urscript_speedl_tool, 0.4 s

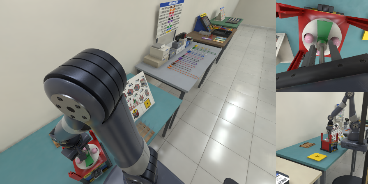R -271 614 193, 0 100 -1, -47 -1 -88, 34. Base. Camera 1560, 0 70 72, 100 0 0

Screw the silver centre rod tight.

speedl(in_tool([0.002, 0.000, 0.002, 0.00, 0.00, -0.01]), a=5)
rq_move(216)
set_base([0.000, 0.000, 0.000])
